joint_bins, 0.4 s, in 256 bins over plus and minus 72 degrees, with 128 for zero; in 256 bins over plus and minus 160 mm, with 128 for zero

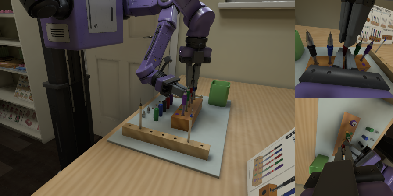R joints 126 1 31 87 -19 -58 122, 528 -62 142, 0 0 -100, -89 -45 0, 11. L joints 98 -8 36 101 -26 96 116, 523 -61 95, 93 -30 -20, -30 -95 0, 12. Torso joints 764. Base. Camera 630 -701 333, -36 86 -37, 92 39 2

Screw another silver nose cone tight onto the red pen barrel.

127 128 128 127 128 128 137 70 128 128 128 128 128 128 128 0 129 128 128 128
